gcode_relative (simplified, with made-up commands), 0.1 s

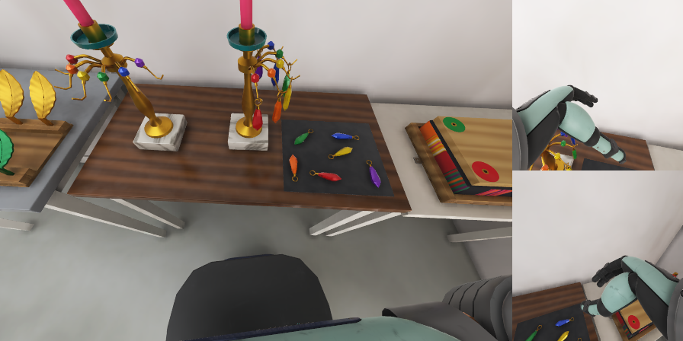R 412 -405 479, 45 35 -82, 62 -79 0, 36, tips 12 15 105, 18 63 106, 4 64 106. L 542 -230 478, 27 -67 -69, -93 -37 0, 81, tips 13 11 103, 18 -88 104, 3 -90 105. Base. Head -6 47. Camera 202 -13 476, 47 -7 -88, -10 -99 2

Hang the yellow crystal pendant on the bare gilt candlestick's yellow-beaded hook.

M100 (base) 1.6 -16.2 -2.3
